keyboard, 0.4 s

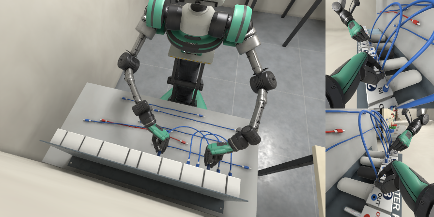R -34 816 195, -14 66 -74, 98 0 -19, 0, tips 17 37 123, 17 59 126, 7 45 62, -10 43 56, -22 42 51. L 190 815 132, -26 68 -69, 94 1 -35, 0, tips 16 -37 124, 16 -59 126, 7 -45 62, -10 -43 56, -22 -42 51. Base. Camera 1022, -2 89 45, 100 2 0

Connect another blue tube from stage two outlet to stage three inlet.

R> a7 f2 s17 q5 x1 thumb 1 3 -3 index 1 -3 -3 L> a2 f2 s17 e4 x1 thumb 0 -3 -2 index 1 3 -2
